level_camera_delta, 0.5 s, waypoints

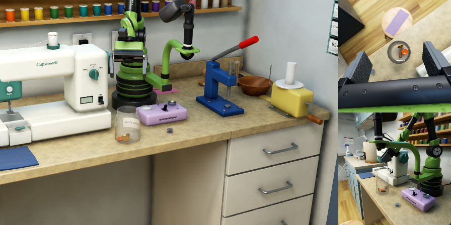R -112 549 1755, 3 74 -67, -100 0 -5, 94. Camera 781, 1 36 93, 100 -4 0

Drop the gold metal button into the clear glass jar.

done
